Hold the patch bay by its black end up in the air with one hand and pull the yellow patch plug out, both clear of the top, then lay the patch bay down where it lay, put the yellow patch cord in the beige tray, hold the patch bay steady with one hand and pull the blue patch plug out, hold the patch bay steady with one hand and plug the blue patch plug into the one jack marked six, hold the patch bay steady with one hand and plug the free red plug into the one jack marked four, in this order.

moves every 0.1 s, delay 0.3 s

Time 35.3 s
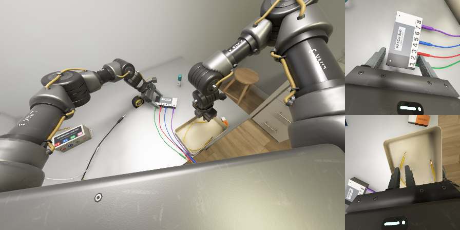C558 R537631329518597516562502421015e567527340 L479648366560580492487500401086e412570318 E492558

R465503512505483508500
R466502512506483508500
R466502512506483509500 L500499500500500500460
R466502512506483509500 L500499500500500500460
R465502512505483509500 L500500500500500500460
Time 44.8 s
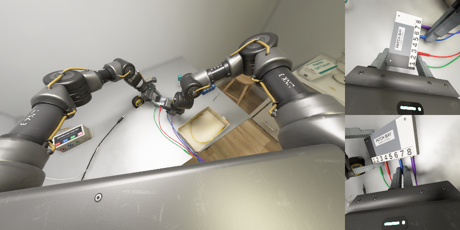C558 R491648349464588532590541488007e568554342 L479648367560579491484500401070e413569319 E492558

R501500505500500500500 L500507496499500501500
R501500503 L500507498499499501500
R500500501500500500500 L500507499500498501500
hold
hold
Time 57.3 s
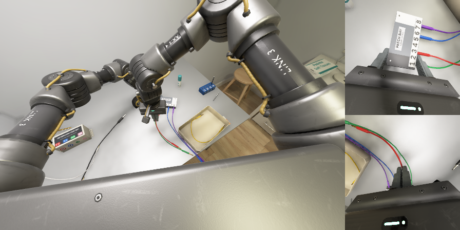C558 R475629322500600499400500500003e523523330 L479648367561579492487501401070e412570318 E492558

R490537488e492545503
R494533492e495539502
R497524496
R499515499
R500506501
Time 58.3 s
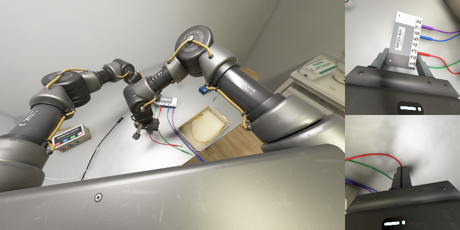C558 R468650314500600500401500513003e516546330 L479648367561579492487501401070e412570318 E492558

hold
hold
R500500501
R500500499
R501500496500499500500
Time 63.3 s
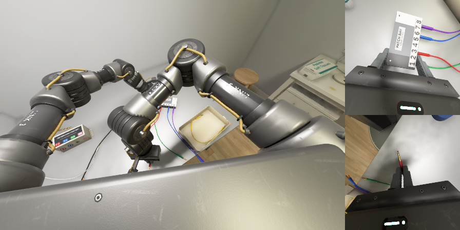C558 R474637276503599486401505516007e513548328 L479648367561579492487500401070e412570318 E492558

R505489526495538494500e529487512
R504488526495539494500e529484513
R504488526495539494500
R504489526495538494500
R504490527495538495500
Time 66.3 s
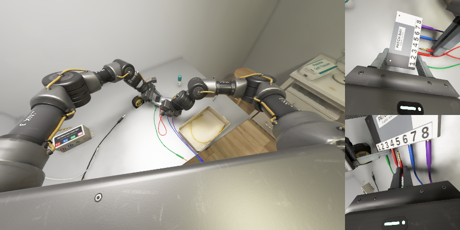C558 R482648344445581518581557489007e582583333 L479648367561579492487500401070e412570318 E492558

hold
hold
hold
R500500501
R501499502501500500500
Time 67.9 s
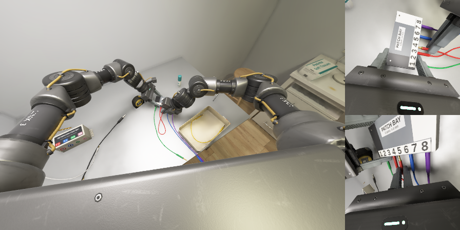C558 R483648348445581518581557490007e583582333 L479648367561579492486500401070e412570319 E492558

R500500507501501500500 L500506493498504501500
R500500508 L500506492
R501501509502502500500 L500506492498504501500
R501501510 L500506491
R501500509
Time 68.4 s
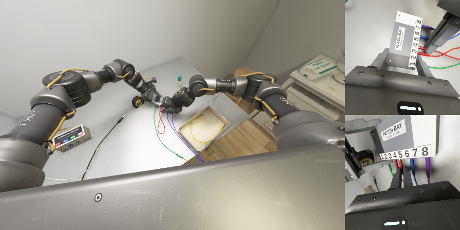C558 R483648350445581519581558490007e583582333 L479648367560579492486500401070e412570318 E492558

R501500508
L500506493
R501500507501500500500 L500506495499502501500
R501500505500500500500 L500506497499500501500
R501500503 L500506499500499501500
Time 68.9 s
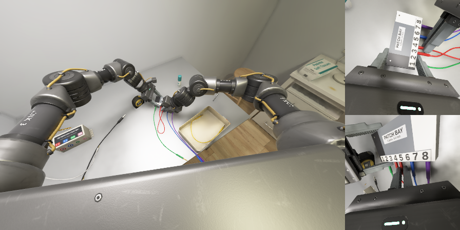C558 R483648351445581519581558489007e583582333 L479648367560579491485500401070e413570318 E492558

R500500501500500500500 L501506500
hold
hold
hold
hold
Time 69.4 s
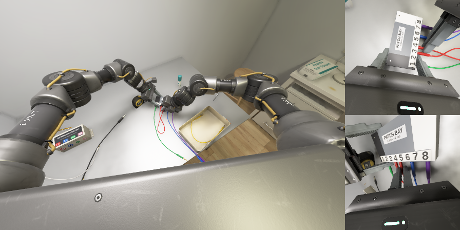C558 R483648351444581518581558490007e583582333 L479648367560579492486500401070e413570319 E492558

hold
hold
hold
R500500501500500500510
R500500501500500500506
hold
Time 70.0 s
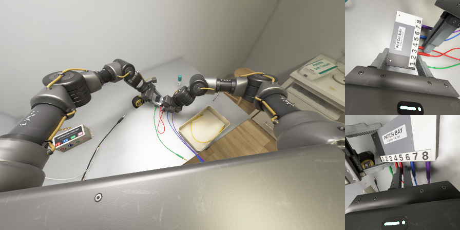C558 R483648351444581518581558490007e583582333 L479648367560579492486500401070e412570319 E492558

hold
R501500501
R503497500 L501504499
R507491499 L501502499
R513482497 L501501499
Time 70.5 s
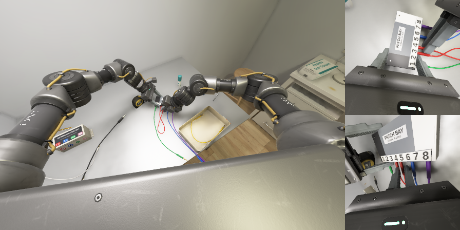C558 R483648351444581518581558490013e583582334 L479648367560579492486500401070e413570319 E492558

R518473494500500500540 L501499500500500501522
R524465492500500500540
R527461491500500500540
R528459491500500500536 L500499499500500500500
R526463490e524470498 L499499499
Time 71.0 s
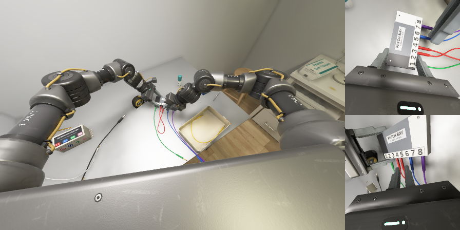C558 R490638349444581519581558490024e591576333 L479648366560580492487500401071e412570318 E492558

R519472493 L496496500
R511483496 L493492501
R505492499 L488484502
L484477502
L479468503
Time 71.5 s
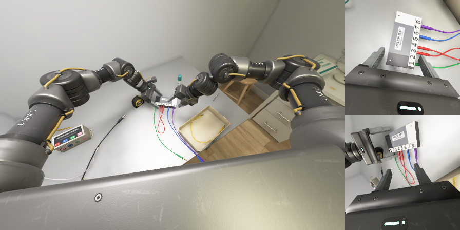C558 R500623345444581519581558490060e600565333 L478646366560580492487500401092e411569318 E492558

L478462503
L478458503
L480460502
L485469502
L491481501
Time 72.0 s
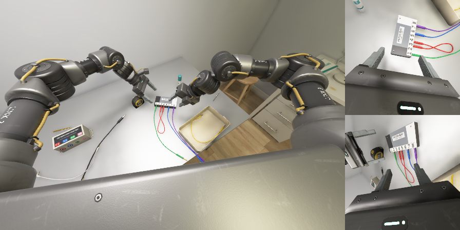C558 R501621345444581519581558490060e601563332 L469633368560580492487500401092e404561317 E492558

L496492500
hold
hold
hold
R500500499
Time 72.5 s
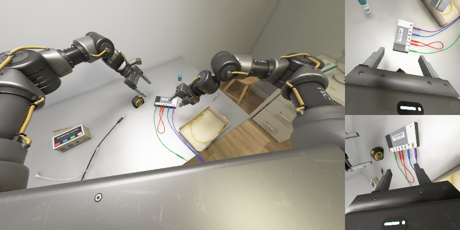C558 R501621345444581519581558490060e601563332 L464622368560580492487500401092e398553316 E492558

hold
hold
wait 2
L500499500
hold
hold
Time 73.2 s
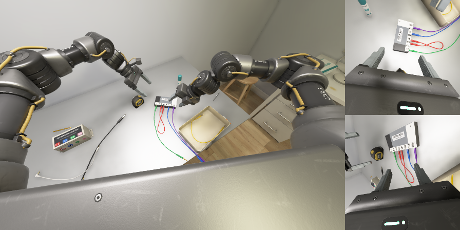C558 R501622345444581519581558490060e601563332 L464622368560580492487500401092e398553316 E492558

hold
hold
hold
hold
hold
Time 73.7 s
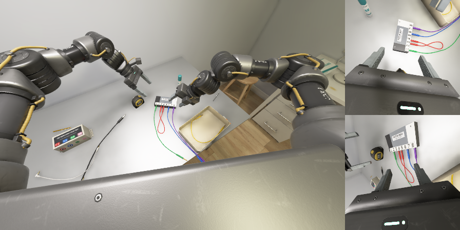C558 R501622345444581519581558490060e601563332 L464621368560580492487500401092e399552316 E492558

hold
hold
hold
hold
hold
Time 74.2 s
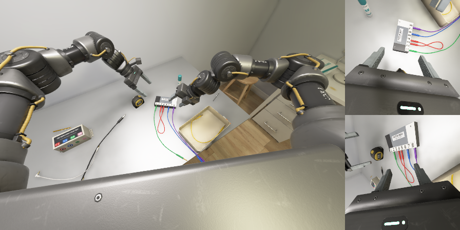C558 R501622345444581519581558490060e601563332 L464621368560580492487500401092e399552316 E492558

done
